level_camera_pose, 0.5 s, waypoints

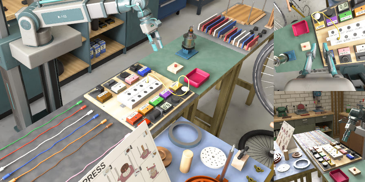R 136 754 1268, 43 87 -26, -79 22 -57, 20. Camera 960, 3 63 77, 100 -5 0
R534689567543587474421522443020

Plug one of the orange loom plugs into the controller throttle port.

R518683546538592506410538479020
